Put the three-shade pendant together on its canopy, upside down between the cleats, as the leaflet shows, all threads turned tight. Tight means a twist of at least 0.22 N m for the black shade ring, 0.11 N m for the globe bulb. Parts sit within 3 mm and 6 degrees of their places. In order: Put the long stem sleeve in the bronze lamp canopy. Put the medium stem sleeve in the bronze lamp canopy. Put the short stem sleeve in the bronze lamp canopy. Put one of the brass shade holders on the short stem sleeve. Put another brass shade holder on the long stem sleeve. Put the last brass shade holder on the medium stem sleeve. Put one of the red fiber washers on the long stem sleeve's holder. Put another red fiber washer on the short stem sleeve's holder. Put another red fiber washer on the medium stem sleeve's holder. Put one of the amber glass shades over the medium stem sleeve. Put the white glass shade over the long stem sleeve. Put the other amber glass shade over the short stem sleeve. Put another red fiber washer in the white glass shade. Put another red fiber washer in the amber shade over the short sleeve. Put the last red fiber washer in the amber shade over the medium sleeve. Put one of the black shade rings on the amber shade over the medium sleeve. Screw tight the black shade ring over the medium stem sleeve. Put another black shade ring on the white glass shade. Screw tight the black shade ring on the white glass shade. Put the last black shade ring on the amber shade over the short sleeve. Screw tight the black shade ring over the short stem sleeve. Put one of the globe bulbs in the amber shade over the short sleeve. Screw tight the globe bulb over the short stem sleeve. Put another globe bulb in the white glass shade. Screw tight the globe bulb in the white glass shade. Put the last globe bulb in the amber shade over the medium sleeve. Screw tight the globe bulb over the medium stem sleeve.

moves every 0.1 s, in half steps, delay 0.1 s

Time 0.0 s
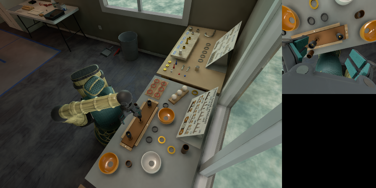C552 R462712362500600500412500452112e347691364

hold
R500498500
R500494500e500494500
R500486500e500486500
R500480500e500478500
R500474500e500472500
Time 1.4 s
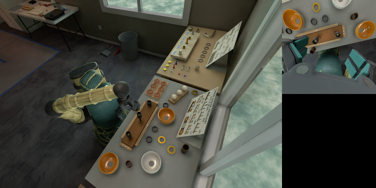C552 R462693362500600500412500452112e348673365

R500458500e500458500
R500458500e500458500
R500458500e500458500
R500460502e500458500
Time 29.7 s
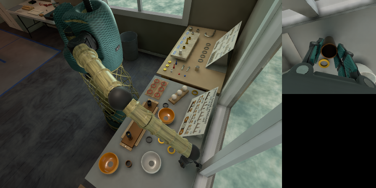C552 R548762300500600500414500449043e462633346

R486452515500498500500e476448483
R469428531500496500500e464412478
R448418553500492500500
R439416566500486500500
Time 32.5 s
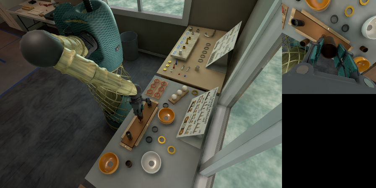C552 R474718378500600500476500403043e416560347

R488504541
R488502535e516500506
R491502525e510502501
R495506512e508506499
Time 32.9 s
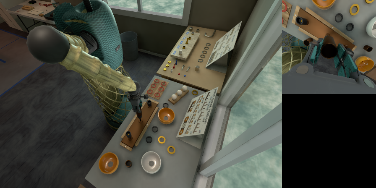C552 R472719386500600500476500403043e421558349

R498512504e508510497
R500518502e513516495
R500524502e519520494
R500536500e525530490
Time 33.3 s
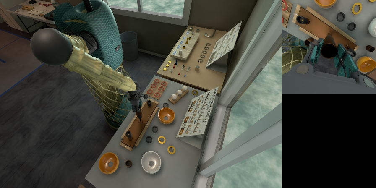C552 R471721387500600500476500403043e423560348

R502546500e527540487
R500552500e530548485
R500554500e528552483
R500554502e524554480
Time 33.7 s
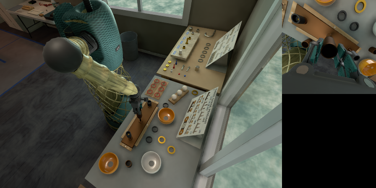C552 R471731387500600500475500403043e429568346

R502556502e522556480
R502556500e518558480
R502554500
R502550500
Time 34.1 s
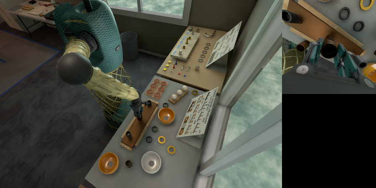C552 R471743387500600500475500403043e434580342

R502548500
R502536502
R502524500
R502510500
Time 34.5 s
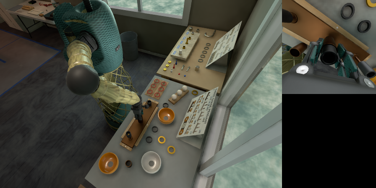C552 R471754387500600500476500403043e437591339

hold
hold
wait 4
R500500500500500500519
hold
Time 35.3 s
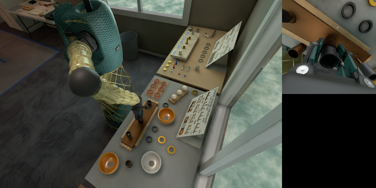C552 R471755387500600500476500403043e438592339

hold
R500498502
R500496502
R500480502
